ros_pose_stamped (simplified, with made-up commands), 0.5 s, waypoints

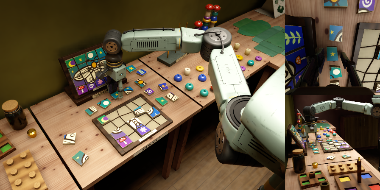R 768 -16 718, -1 0 -100, -100 3 1, 46. Base. Camera 151 433 1418, 52 -51 -69, -68 -73 3
pose: {position: {x: 0.7684, y: -0.0157, z: 0.7182}, orientation: {x: 0.697, y: -0.717, z: -0.001, w: 0.004}}
gripper: {position: 0.0462}
base: {forward: 0.0000, left: 0.0000, turn_left: 0.000}

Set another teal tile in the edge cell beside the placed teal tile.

pose: {position: {x: 0.7687, y: -0.0159, z: 0.7119}, orientation: {x: 0.697, y: -0.717, z: 0.000, w: 0.003}}
base: {forward: 0.0000, left: 0.0001, turn_left: 0.000}
